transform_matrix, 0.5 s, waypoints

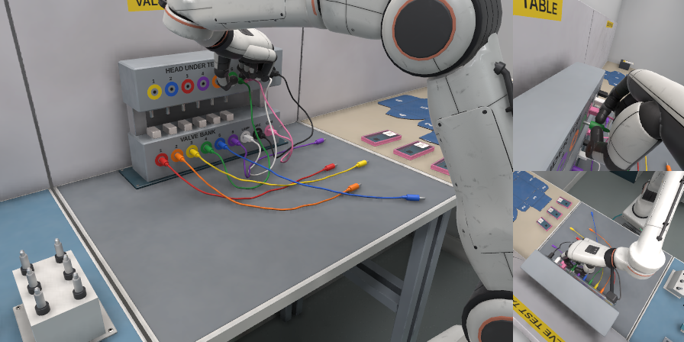R 763 14 1061, 45 -19 -87, 13 -95 28, 0, tips 25 51 155, 26 78 157, 9 64 89, -14 61 80, -31 59 73. Base. Camera -83 460 1312, 77 -45 -45, -50 -87 1
matrix: 0.883 0.129 0.450 0.763 0.238 -0.952 -0.194 0.014 0.404 0.278 -0.872 1.061; gripper: 0.000; thumb: 0.025 0.051 0.155; index: 0.026 0.078 0.157; middle: 0.009 0.064 0.089; ring: -0.014 0.061 0.080; little: -0.031 0.059 0.073
base: 0.000 0.000 0.000

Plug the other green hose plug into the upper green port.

matrix: 0.882 0.132 0.452 0.767 0.241 -0.951 -0.193 0.015 0.404 0.279 -0.871 1.060; thumb: 0.028 0.062 0.149; index: 0.028 0.068 0.151; middle: 0.009 0.064 0.090; ring: -0.015 0.061 0.079; little: -0.030 0.059 0.072
